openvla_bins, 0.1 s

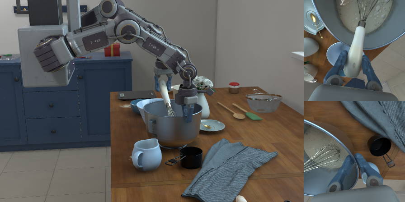R 132 64 1419, 2 96 28, 41 24 -88, 3. L 46 -56 1599, -2 93 35, -93 10 -34, 32. Base. Camera 1351, -1 -96 -28

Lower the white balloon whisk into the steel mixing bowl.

128 128 128 128 128 128 0 128 134 129 128 128 128 0 128 128 128
